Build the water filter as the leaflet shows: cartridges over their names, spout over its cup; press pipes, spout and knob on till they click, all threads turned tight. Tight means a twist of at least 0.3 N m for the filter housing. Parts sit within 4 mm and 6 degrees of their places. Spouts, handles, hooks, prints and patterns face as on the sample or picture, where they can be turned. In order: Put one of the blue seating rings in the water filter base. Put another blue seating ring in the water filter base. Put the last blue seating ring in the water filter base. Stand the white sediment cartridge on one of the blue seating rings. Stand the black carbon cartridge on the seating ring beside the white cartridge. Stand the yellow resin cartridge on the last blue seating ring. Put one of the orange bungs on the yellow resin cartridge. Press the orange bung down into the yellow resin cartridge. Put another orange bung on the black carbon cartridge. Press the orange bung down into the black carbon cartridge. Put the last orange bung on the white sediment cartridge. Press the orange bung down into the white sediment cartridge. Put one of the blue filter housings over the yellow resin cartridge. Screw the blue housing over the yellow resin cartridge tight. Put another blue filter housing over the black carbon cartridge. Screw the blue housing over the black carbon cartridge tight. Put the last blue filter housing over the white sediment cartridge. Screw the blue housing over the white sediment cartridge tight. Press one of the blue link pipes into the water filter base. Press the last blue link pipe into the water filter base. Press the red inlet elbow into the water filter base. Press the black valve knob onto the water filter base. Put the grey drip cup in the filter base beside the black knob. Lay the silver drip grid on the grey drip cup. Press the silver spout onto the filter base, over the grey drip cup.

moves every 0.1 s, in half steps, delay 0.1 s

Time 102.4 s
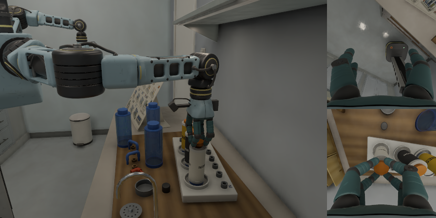C518 R529568390501600500481500598009t519488630i519513630m481512631r481488630e462511353 L386532564500600500567500426112t519566631i519434631m481434631r481566631e314469538

Rt500495500i500505500m500506500r500495500
Rt499491500i500508500m500509500r500492500
Rt499491501i500509501m500510501r500491501
Rt499494501i500506501m500506501
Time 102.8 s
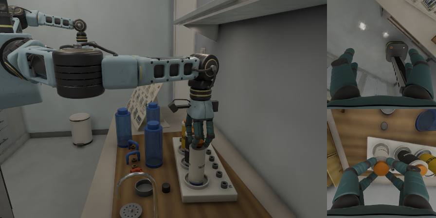C518 R529569390500600500481500598022t519481630i519519630m481518631r481482630e462512353 L386532564500600500567500426112t519566631i519434631m481434631r481566631e314469538

Rt500499500i500502500m500502500r500497500
R497496500t500501500
Ri500499500r500501500
hold
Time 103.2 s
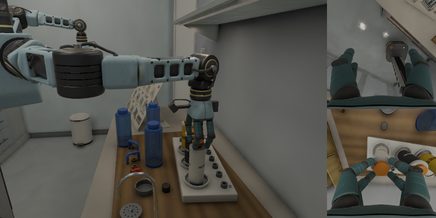C518 R529569390500600500481500598028t519478631i519522631m481522631r481478631e462511353 L386532564500600500567500426112t519566631i519434631m481434631r481566631e314469538

hold
hold
R497480500
R499464499
R500462500t500504499i500494498m500494498r500506498
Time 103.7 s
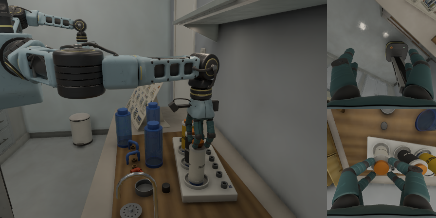C518 R529567390501600500481500598027t519478631i519522631m481522631r481478631e462512353 L386532564500600500567500426112t519566631i519434631m481434631r481566631e314469538

R503474500t500504500i500495500m500496500r500504500
R504488502t500504500r500504500
R508494500t500503501i500497501m500498501r500503501
R508496503t500504501i500496501m500497501r500503501
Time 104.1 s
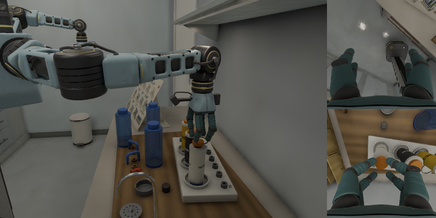C518 R530563390501600500481500598019t519482631i519517631m481518631r481482631e462512354 L386532564500600500567500426112t519566631i519434631m481434631r481566631e314469538

R508498503t500504500i500496500m500496500r500504500
R510498502t500505500i500495500m500495500r500505500
R508498503t500506500i500494500m500495500r500505500
R508500500m500495500r500505500
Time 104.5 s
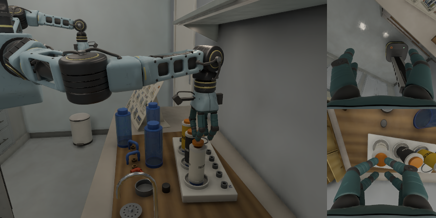C518 R532563391500600501481500598009t519487631i519513631m481514631r481487631e463514355 L386532564500600500567500426112t519566631i519434631m481434631r481566631e314469538

R507502502t500505500i500495500m500495500r500505500
R506510500500500500500t500506500i500495500m500495500r500505500
R503520500i500495500m500495500r500505500
R500530500m500495500r500504500
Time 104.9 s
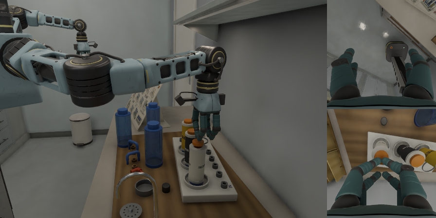C518 R534564391500600500481500598000t519493632i519508631m481508631r481492631e465516357 L386532564500600500567500426112t519566631i519434631m481434631r481566631e314469538

R497534500t500504498i500494497m500496498r500504498
Rt500509495i500486493m500488494r500512494
R500526500t500515493i500478489m500480489r500520489
Rt500516492i500477487m500478488r500522488
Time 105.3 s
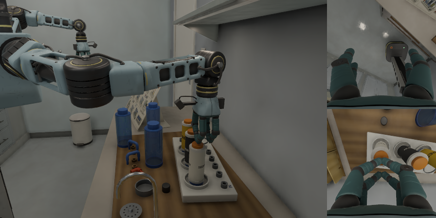C518 R533567391500600500481500598000t519495631i519506631m481506631r481494631e465517358 L386533564500600500567500426112t519566631i519434631m481434631r481566631e314469539

Rm500479488
Rr500521488
hold
R496502504500496500500t500513493i500479489m500481489r500519489
R487474512503490500500t500506497i500489495m500490495r500510495
R469460529506478500500t500495500i500502500m500503500r500497500
R449460548510466499500t500492500i500507500m500507500r500493500
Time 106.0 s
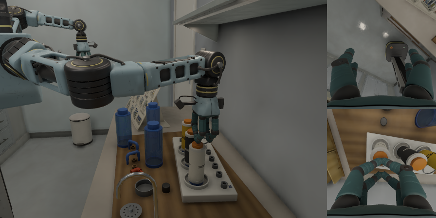C518 R533567392499600500479499598000t519495631i519506631m481506630r481495631e465517358 L386533564500600500567500426112t519566631i519434631m481434631r481566631e314469538

R430470562513456499500t500491500i500509500m500509500r500491500
R422478566514456501500
R422482569514456501500t500493500i500507500m500507500r500492500
R425484569514456501500i500505500
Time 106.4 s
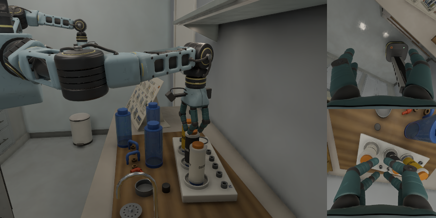C518 R525561400500600506460495592011t519486631i519513631m481513631r481487631e462512353 L386532564500600500567500426112t519566631i519434631m481434631r481566631e314469538

R424488571513456499500t500494500i500506500m500506500r500494500
R422486572513456499500
R419486572514456498500t500495500i500506500m500506500r500494500
R419488572514456498500
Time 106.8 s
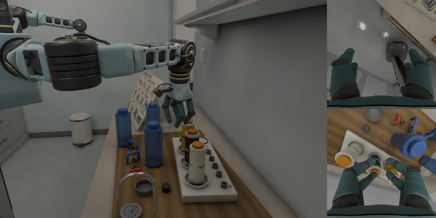C518 R513559411498599512440490579023t519480631i519519631m481519631r481481631e460507351 L386532564500600500567500426112t519566631i519434631m481434631r481566631e314469538

R422488572514456498500t500495500i500506500m500506500r500494500
R422490572516456496500
R424490573516456496500t500495500i500506500m500506500r500495500
R422492572514456495500i500504500r500496500
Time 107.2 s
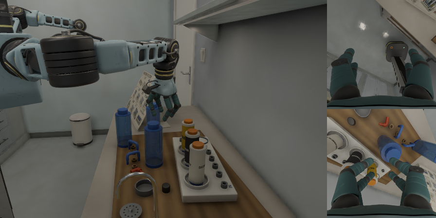C518 R501557423497598518423486562034t519475631i519525631m481525631r481475631e459506350 L386532564500600500567500426112t519566631i519434631m481434631r481566631e314469538

R422492572516456494500t500495500i500505500m500506500r500494500
R424492571514456492500i500504500
R424492571514458492500t500494500i500506500m500505500r500494500
R424494571516458491500
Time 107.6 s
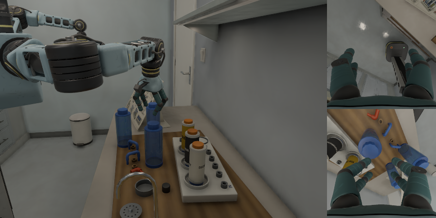C518 R489556435495597524410485540044t519470631i519530631m481530631r481470631e461509352 L386532564500600500567500426112t519566631i519434631m481434631r481566631e314469538

R424494571516458491500t500494500i500506500m500506500r500494500
R424494571516458491500
R424496571516458491500t500495500i500506500m500506500r500494500
R424502571516460491500
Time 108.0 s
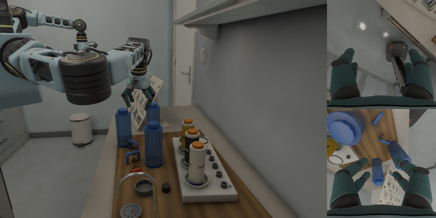C518 R478555447494595531402488517055t519464631i519536631m481535631r481464631e464516356 L386532564500600500567500426112t519566631i519434631m481434631r481566631e314469538

R424500571516460488500t500495500i500506500m500506500r500494500e522552550
R421492573517456487500r500496500
R427496568516458485500t500496500i500505500m500505500r500496500
R441516554515466489500i500503500r500497500
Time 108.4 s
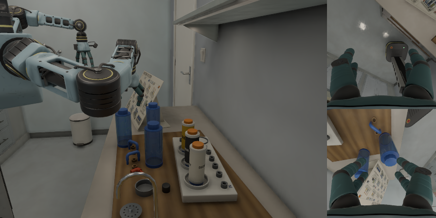C518 R466555458492593537400494494066t519459631i519541631m481541631r481459631e468525364 L386532564500600500567500426112t519566631i519434631m481434631r481566631e314469538

R460528534510478493500
R480526516
hold
R497504500501498499500
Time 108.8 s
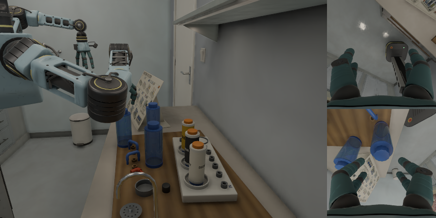C518 R458558466491591541402500478071t519457631i519544631m481544631r481456631e469530370 L386533564500600500567500426112t519566631i519434631m481434631r481566631e314469538

hold
hold
R500518497
R500540497500502500500
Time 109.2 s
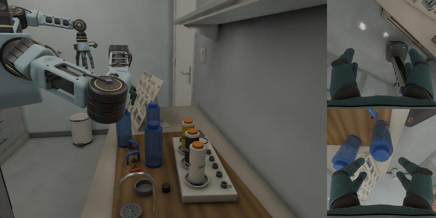C518 R458559466491591541403500477071t519457631i519544631m481544631r481456631e469530370 L386532564500600500567500426112t519566631i519434631m481434631r481566631e314469538

R500562497
R500572497
R500572497
R497568497
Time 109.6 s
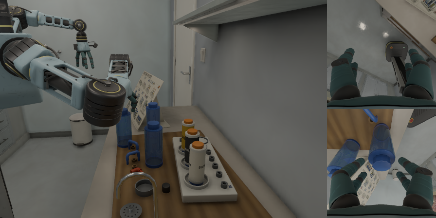C518 R458568466491591541402500478071t519457631i519544631m481544631r481456631e467532368 L386532564500600500567500426112t519566631i519434631m481434631r481566631e314469538

R497556497
R497542497
R499526499
hold
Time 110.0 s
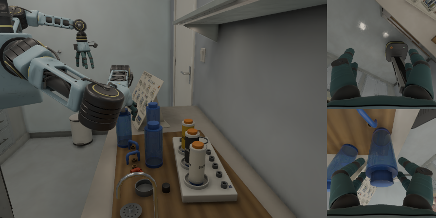C518 R458577466491591541402500478071t519457631i519544631m481544631r481456631e466534367 L386532564500600500567500426112t519566631i519434631m481434631r481566631e314469538

R499504499
Rt500507500i500494500m500493500r500506500
Rt500513500i500488500m500487500r500512500
Ri500488500r500512500
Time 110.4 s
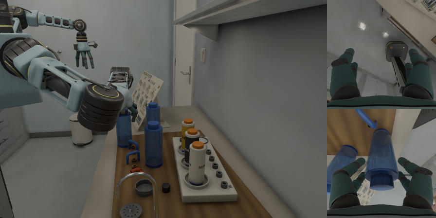C518 R458578466491591541402500478066t519460631i519542631m481541631r481458631e466534367 L386532564500600500567500426112t519566631i519434631m481434631r481566631e314469538

Rt500502500i500496500m500496500r500504500
Rt500509499i500485498m500484498r500514498
Rt500518496i500472493m500472493r500526494
Rt500522495i500467491m500466491r500532491
hold
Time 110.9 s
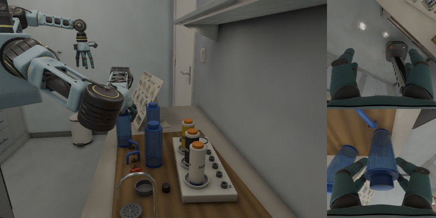C518 R458578466491591541402500478055t519465631i519536631m481536631r481465631e466534367 L386532564500600500567500426112t519566631i519434631m481434631r481566631e314469538

hold
hold
hold
R500500497
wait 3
R499468499
R501434499500502500500
